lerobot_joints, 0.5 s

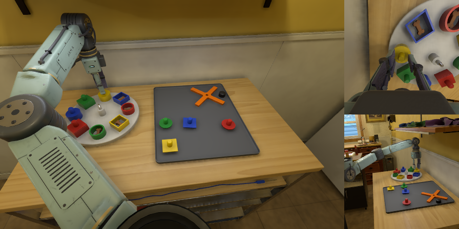R joints -50 101 81 58 -95 -103 68, 830 225 948, 0 0 -100, -98 -22 0, 32. Torso joints 616. Base. Head -7 45. Camera 236 -10 1347, 70 -9 -71, -13 -99 0
{"j1.pos": -49.9, "j2.pos": 101.0, "j3.pos": 81.2, "j4.pos": 58.0, "j5.pos": -94.6, "j6.pos": -103.3, "j7.pos": 67.8, "grip.pos": 27, "t1.pos": 615.6, "forward.pos": 0.0, "left.pos": 0.0, "turn_left.pos": 0.0, "pan.pos": -7.2, "tilt.pos": 45.4}

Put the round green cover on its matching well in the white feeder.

{"j1.pos": -54.6, "j2.pos": 102.8, "j3.pos": 79.0, "j4.pos": 73.4, "j5.pos": -99.2, "j6.pos": -104.1, "j7.pos": 56.2, "grip.pos": 27, "t1.pos": 615.0, "forward.pos": -0.1, "left.pos": 0.0, "turn_left.pos": 0.0, "pan.pos": -7.2, "tilt.pos": 45.4}
